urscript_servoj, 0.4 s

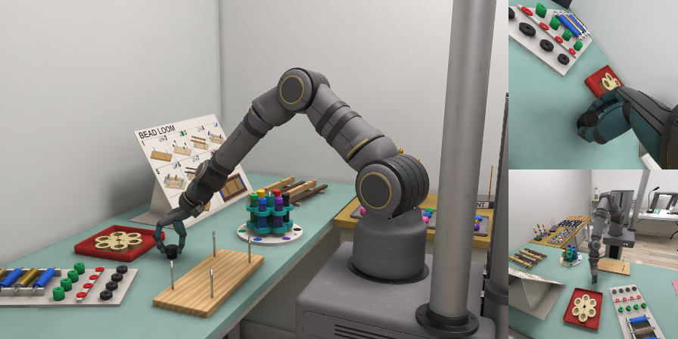R joints 21 46 13 93 39 11 -64, 595 -52 26, 0 0 -100, 98 21 0, 29, tips 13 19 104, 17 60 105, 3 61 105. Torso joints 539. Base. Camera -102 894 501, 43 -87 -23, -90 -44 -1
servoj([0.3729, 0.8004, 0.2240, 1.6195, 0.6769, 0.1908, -1.1087])
rq_move(164)
set_thumb([0.013, 0.019, 0.104])
set_index([0.017, 0.060, 0.105])
set_middle([0.003, 0.061, 0.105])
set_torso([0.539])
set_base([0.000, 0.000, 0.0000])

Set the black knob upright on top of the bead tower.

servoj([0.4995, 0.7137, 0.2766, 1.6250, 0.6263, 0.3727, -1.2301])
rq_move(212)
set_thumb([0.014, 0.035, 0.100])
set_index([0.017, 0.049, 0.102])
set_middle([0.004, 0.055, 0.103])
set_base([0.000, 0.000, -0.0004])
